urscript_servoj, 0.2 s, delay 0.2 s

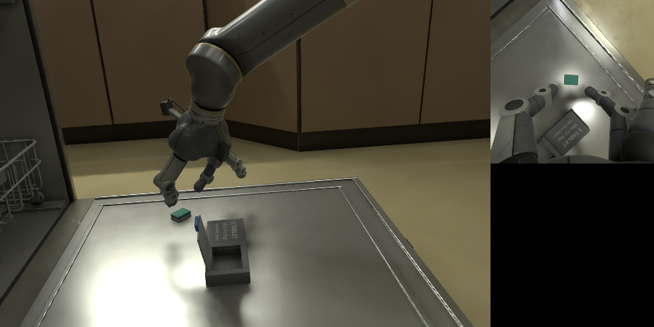R joints -15 77 5 44 -31 42 108, 886 218 73, 42 0 -91, 0 -100 0, 49, tips 0 -38 176, 30 124 157, 0 34 177, -30 124 157. Torso joints 219. Camera 292 693 424, 63 -68 -37, -75 -66 -5
servoj([-0.2622, 1.3503, 0.0935, 0.7634, -0.5335, 0.7397, 1.8772])
rq_move(173)
set_thumb([0.000, -0.038, 0.176])
set_index([0.030, 0.124, 0.157])
set_middle([0.000, 0.034, 0.177])
set_ring([-0.030, 0.124, 0.157])
set_torso([0.219])

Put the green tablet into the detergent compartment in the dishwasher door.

servoj([-0.2712, 1.5687, 0.0982, 0.4204, -0.5331, 0.8746, 1.7775])
rq_move(176)
set_thumb([0.000, -0.035, 0.176])
set_index([0.030, 0.125, 0.156])
set_middle([0.000, 0.031, 0.178])
set_ring([-0.030, 0.125, 0.156])
